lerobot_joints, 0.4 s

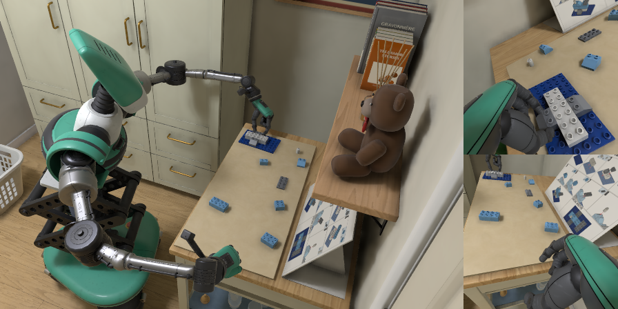R joints 99 70 -65 60 125 -93 -39, 556 -434 101, -28 35 -89, 75 66 2, 36, tips 15 12 124, 15 82 126, 6 43 74, -10 40 66, -22 39 59. L joints 97 59 -72 75 106 -59 -9, 672 287 35, -10 -30 -95, -91 41 -3, 14, tips 18 -27 124, 15 -67 125, 7 -45 63, -10 -43 56, -22 -42 51. Torso joints 93. Base. Camera 603 -1079 1057, -3 76 -65, 100 7 5
{"right_j1.pos": 98.7, "right_j2.pos": 70.0, "right_j3.pos": -65.1, "right_j4.pos": 60.0, "right_j5.pos": 124.7, "right_j6.pos": -92.5, "right_j7.pos": -38.9, "right_grip.pos": 37, "right_thumb_x.pos": 15.3, "right_thumb_y.pos": 11.7, "right_thumb_z.pos": 124.3, "right_index_x.pos": 15.4, "right_index_y.pos": 81.9, "right_index_z.pos": 125.5, "right_middle_x.pos": 6.3, "right_middle_y.pos": 43.5, "right_middle_z.pos": 74.3, "right_ring_x.pos": -9.7, "right_ring_y.pos": 40.4, "right_ring_z.pos": 65.7, "right_little_x.pos": -21.6, "right_little_y.pos": 38.9, "right_little_z.pos": 59.3, "left_j1.pos": 96.6, "left_j2.pos": 58.7, "left_j3.pos": -72.5, "left_j4.pos": 74.7, "left_j5.pos": 105.9, "left_j6.pos": -58.6, "left_j7.pos": -9.4, "left_grip.pos": 15, "left_thumb_x.pos": 17.9, "left_thumb_y.pos": -26.8, "left_thumb_z.pos": 123.9, "left_index_x.pos": 14.7, "left_index_y.pos": -67.1, "left_index_z.pos": 124.7, "left_middle_x.pos": 6.7, "left_middle_y.pos": -44.9, "left_middle_z.pos": 62.9, "left_ring_x.pos": -10.3, "left_ring_y.pos": -42.9, "left_ring_z.pos": 56.2, "left_little_x.pos": -22.1, "left_little_y.pos": -42.4, "left_little_z.pos": 51.0, "t1.pos": 92.7, "forward.pos": 0.0, "left.pos": 0.0, "turn_left.pos": 0.0}

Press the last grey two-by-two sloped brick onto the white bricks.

{"right_j1.pos": 98.8, "right_j2.pos": 70.0, "right_j3.pos": -65.0, "right_j4.pos": 60.1, "right_j5.pos": 124.7, "right_j6.pos": -92.6, "right_j7.pos": -38.8, "right_grip.pos": 37, "right_thumb_x.pos": 15.2, "right_thumb_y.pos": 11.8, "right_thumb_z.pos": 124.3, "right_index_x.pos": 15.4, "right_index_y.pos": 81.9, "right_index_z.pos": 125.5, "right_middle_x.pos": 6.3, "right_middle_y.pos": 43.5, "right_middle_z.pos": 74.4, "right_ring_x.pos": -9.7, "right_ring_y.pos": 40.3, "right_ring_z.pos": 65.5, "right_little_x.pos": -21.4, "right_little_y.pos": 38.9, "right_little_z.pos": 59.3, "left_j1.pos": 96.9, "left_j2.pos": 58.8, "left_j3.pos": -72.4, "left_j4.pos": 75.2, "left_j5.pos": 105.3, "left_j6.pos": -59.1, "left_j7.pos": -8.5, "left_grip.pos": 19, "left_thumb_x.pos": 18.2, "left_thumb_y.pos": -23.9, "left_thumb_z.pos": 124.1, "left_index_x.pos": 15.9, "left_index_y.pos": -69.9, "left_index_z.pos": 124.7, "left_middle_x.pos": 6.7, "left_middle_y.pos": -44.9, "left_middle_z.pos": 62.9, "left_ring_x.pos": -10.7, "left_ring_y.pos": -42.4, "left_ring_z.pos": 56.0, "left_little_x.pos": -21.6, "left_little_y.pos": -41.9, "left_little_z.pos": 51.3, "t1.pos": 92.5, "forward.pos": 0.0, "left.pos": 0.0, "turn_left.pos": 0.0}
